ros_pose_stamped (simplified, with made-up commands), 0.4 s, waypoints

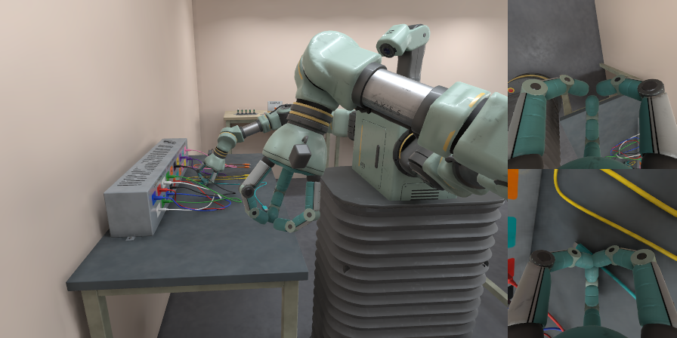R 630 -519 3, 49 -5 -87, -87 10 -49, 0, tips 0 -5 131, 7 3 131, -7 3 131. L 420 409 269, 35 13 -93, 87 32 38, 12, tips 0 14 132, 12 -7 132, -12 -7 133. Base. Camera 459 829 487, -4 -95 -30, -100 4 -2
right_pose: {position: {x: 0.6299, y: -0.5195, z: 0.0035}, orientation: {x: -0.645, y: 0.722, z: -0.188, w: 0.169}}
right_gripper: {position: 0.0000}
right_thumb: {thumb_x: 0.0000, thumb_y: -0.0053, thumb_z: 0.1308}
right_index: {index_x: 0.0072, index_y: 0.0029, index_z: 0.1314}
right_middle: {middle_x: -0.0069, middle_y: 0.0030, middle_z: 0.1313}
left_pose: {position: {x: 0.4204, y: 0.4089, z: 0.2688}, orientation: {x: 0.562, y: 0.805, z: 0.156, w: 0.111}}
left_gripper: {position: 0.0124}
left_thumb: {thumb_x: 0.0000, thumb_y: 0.0144, thumb_z: 0.1325}
left_index: {index_x: 0.0122, index_y: -0.0071, index_z: 0.1325}
left_middle: {middle_x: -0.0121, middle_y: -0.0073, middle_z: 0.1326}
base: {forward: 0.0000, left: 0.0000, turn_left: 0.000}

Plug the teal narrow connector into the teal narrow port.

right_pose: {position: {x: 0.6296, y: -0.5197, z: 0.0084}, orientation: {x: -0.644, y: 0.722, z: -0.188, w: 0.169}}
right_gripper: {position: 0.0153}
right_thumb: {thumb_x: 0.0000, thumb_y: 0.0104, thumb_z: 0.1175}
right_index: {index_x: -0.0157, index_y: -0.0087, index_z: 0.1080}
right_middle: {middle_x: 0.0155, middle_y: -0.0087, middle_z: 0.1079}
left_pose: {position: {x: 0.4199, y: 0.4089, z: 0.2690}, orientation: {x: 0.562, y: 0.805, z: 0.156, w: 0.112}}
left_gripper: {position: 0.0127}
left_thumb: {thumb_x: 0.0000, thumb_y: 0.0144, thumb_z: 0.1326}
left_index: {index_x: 0.0122, index_y: -0.0073, index_z: 0.1330}
left_middle: {middle_x: -0.0121, middle_y: -0.0075, middle_z: 0.1331}
